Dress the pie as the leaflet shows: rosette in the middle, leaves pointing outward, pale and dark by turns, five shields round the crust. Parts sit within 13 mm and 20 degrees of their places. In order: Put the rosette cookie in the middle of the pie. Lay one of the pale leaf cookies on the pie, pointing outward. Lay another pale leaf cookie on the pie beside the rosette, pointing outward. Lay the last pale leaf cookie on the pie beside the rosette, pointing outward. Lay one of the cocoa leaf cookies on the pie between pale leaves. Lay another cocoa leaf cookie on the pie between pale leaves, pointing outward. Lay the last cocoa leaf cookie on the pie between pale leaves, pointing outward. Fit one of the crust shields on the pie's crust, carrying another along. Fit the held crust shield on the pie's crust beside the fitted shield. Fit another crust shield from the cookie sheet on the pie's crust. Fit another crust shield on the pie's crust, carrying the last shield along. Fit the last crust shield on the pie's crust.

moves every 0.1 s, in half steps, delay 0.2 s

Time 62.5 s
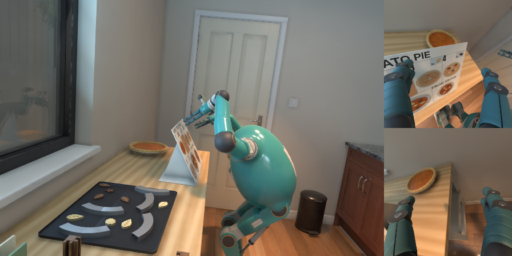C509 R522579759413546484499531595126t500425646i512574647m488574647e621598802 L511548631445558560556472578126t500575645i512426647m488426647e545560537

hold
R500494500 L500494500
R502478500e484498501 L502478500e513476497
R502460500500500502500e476490499 L504462499500500502500e524456495
R500450500e478474499 L504450501e537440491
R502454500e484468501 L502454500e526446495
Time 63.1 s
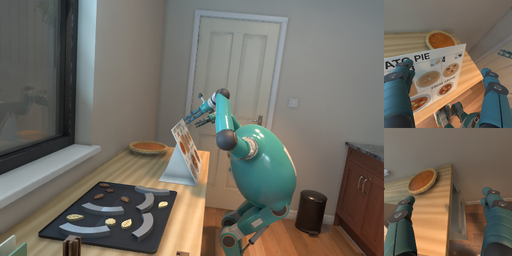C509 R523575759412545484499531595126t500425646i512574647m488574647e620598802 L512544631445558561556472578126t500575645i512426647m488426647e546557537

R502462498e490470500 L500460500e506460499
R500466498e492472498 L500466502e498468502
R498468500e495472497 L498468500e496470501
R498472502e497474495 L498470500e496472499
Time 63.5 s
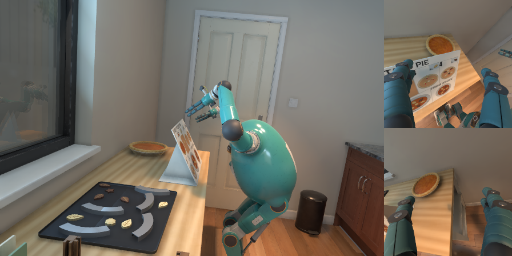C509 R523565759412545484499531595126t500425646i512574647m488574647e616592802 L512535631445558560556472578126t500575645i512426647m488426647e551546536

R498482502e499482494 L496482501500500498500e498476498
R498498500500500498500e497496495 L495498503e494492499
R498504500
hold
